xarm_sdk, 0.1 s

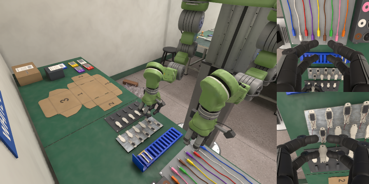R 458 -106 73, 0 0 -100, 100 -8 0, 13, tips 19 -15 131, 18 14 130, -18 15 131, -18 -15 130. L 505 172 163, 0 0 -100, 100 0 0, 18, tips 18 17 147, 18 -17 146, -18 -17 146, -18 17 146. Base. Camera 897 277 636, -55 -60 -59, -75 66 2
right.set_servo_cartesian([458.3, -106.3, 73.4, 179.9, 0.1, 85.6])
right.set_gripper_position(89)
right.move_thumb(18.8, -14.7, 130.6)
right.move_index(18.4, 14.5, 130.1)
right.move_middle(-18.4, 14.7, 130.5)
right.move_ring(-18.4, -15.2, 130.3)
left.set_servo_cartesian([504.8, 172.0, 162.6, 180.0, 0.2, 89.8])
left.set_gripper_position(121)
left.move_thumb(18.4, 17.0, 146.7)
left.move_index(18.4, -16.9, 146.4)
left.move_middle(-18.4, -16.9, 146.4)
left.move_ring(-18.4, 17.0, 146.4)
base.move(0.0, 0.0, 0.0)

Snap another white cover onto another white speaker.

right.set_servo_cartesian([458.6, -104.9, 71.1, 180.0, 0.1, 85.9])
right.move_thumb(18.8, -14.4, 130.3)
right.move_index(18.4, 14.7, 130.3)
right.move_middle(-18.4, 12.0, 129.0)
right.move_ring(-18.4, -12.0, 130.3)
left.set_servo_cartesian([505.0, 172.2, 162.5, 179.9, 0.2, 89.8])
left.set_gripper_position(123)
left.move_thumb(18.4, 17.0, 146.9)
left.move_index(18.4, -17.3, 146.5)
left.move_middle(-18.4, -17.3, 146.5)
left.move_ring(-18.4, 17.3, 146.5)
base.move(0.1, 0.0, 0.0)
